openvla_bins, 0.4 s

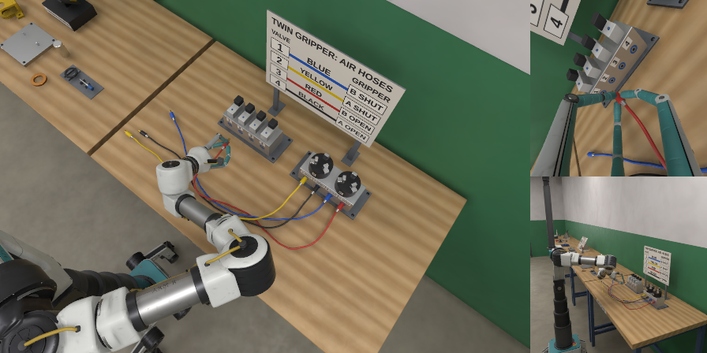R -137 -109 1160, 39 -37 84, -33 80 51, 10, tips 0 -10 198, 10 5 198, -12 4 198. Camera 1998, 1 -38 -92

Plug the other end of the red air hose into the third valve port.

150 138 141 128 140 156 0 128 128 128 128 128 128 129 129 127
